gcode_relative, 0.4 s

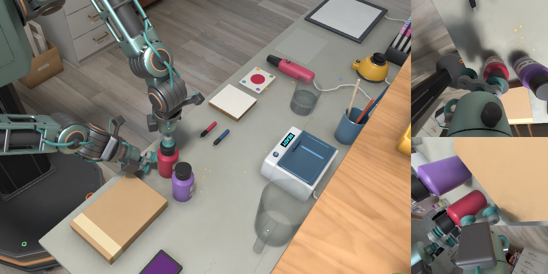R 547 225 39, 41 62 -67, -36 -56 -74, 0. L 543 278 107, -14 8 -99, 86 -49 -16, 0. Camera 995 -102 821, -41 49 -77, 71 70 7

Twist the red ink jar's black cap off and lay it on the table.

T1 G91 G1 X-1.7 Y-1.0 Z0.3 A0.2 B0.1 C0.0 S0.0
T2 G91 G1 X-1.6 Y0.0 Z0.3
